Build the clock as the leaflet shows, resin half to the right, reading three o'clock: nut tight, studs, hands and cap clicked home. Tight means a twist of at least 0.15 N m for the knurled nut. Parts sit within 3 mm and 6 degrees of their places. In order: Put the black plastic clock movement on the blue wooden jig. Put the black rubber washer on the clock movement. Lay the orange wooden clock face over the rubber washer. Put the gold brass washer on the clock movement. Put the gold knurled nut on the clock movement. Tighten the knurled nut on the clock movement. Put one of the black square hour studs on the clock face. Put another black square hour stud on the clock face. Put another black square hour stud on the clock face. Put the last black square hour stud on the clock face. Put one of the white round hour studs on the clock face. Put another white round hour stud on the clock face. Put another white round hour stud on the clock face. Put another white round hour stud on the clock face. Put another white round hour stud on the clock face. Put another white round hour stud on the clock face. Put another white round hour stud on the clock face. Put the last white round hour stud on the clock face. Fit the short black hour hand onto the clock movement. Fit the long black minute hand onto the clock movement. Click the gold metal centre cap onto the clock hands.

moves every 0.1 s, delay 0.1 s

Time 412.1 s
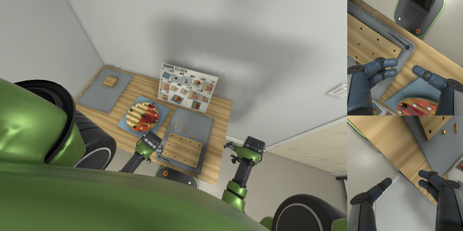C563 R588712296475591535448458574056t500463645i512536647m488536647e548654216 L470713295525597501403525498027t500522630i512478630m488478631e424642226

L504507497499552499500
L504508497499552498500
L504508497499553498500
L504508498499553498500
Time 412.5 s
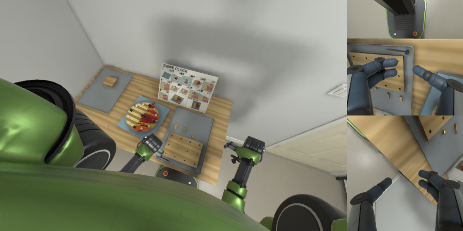C563 R588712296475591535448458574056t500463645i512536647m488536647e549654216 L471716294522596486417526549028t500523629i512478630m488478631e422642226

L505508498499553498500
L505509498499552499500
L505509497499552499500
L505508497499552499500
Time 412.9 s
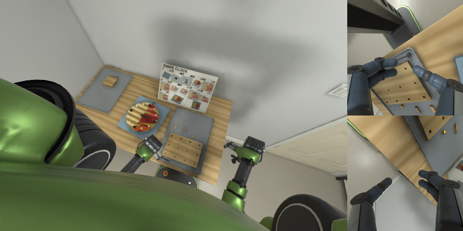C563 R588712296475591535448458574056t500463645i512536647m488536647e548654216 L473718293513596474456529585028t500523629i512478630m488478631e421642226

L505508497499550499500
L505507498499546499500
L504507498499539499500
L503510499499529500500
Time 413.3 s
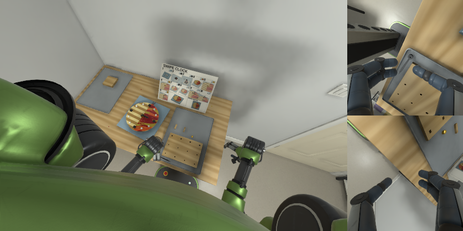C563 R588712296475591535448458574056t500463645i512536647m488536647e548654216 L474721292498595470505530595028t500523629i512478630m488478631e421642227

L502513499500519500500
L501512499500510500500
hold
hold
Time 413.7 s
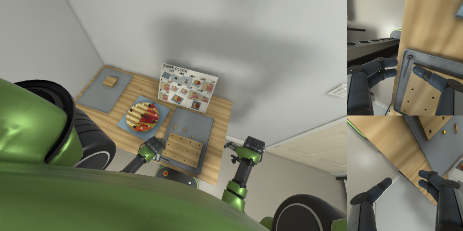C563 R588712296475591535448458574056t500463645i512536647m488536647e548654216 L474724292491595470525531592028t500523629i512478630m488478631e421643229

hold
hold
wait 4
L499510499t500495500i500505500m500505500
L499519500500501500500
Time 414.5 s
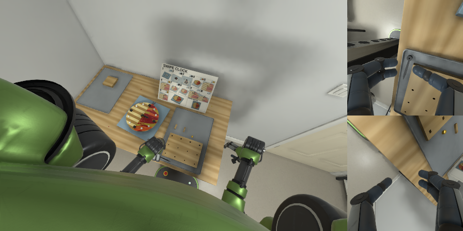C563 R588712296475591535448458574056t500463645i512536647m488536647e548654216 L474725292492595470525531592028t500523629i512478630m488478631e421643229

L499526500i500505500m500505500
L500527500t500499500i500501500m500501500
L500523500t500495497i500504498m500504498
L500518499t500498499i500501499m500502499
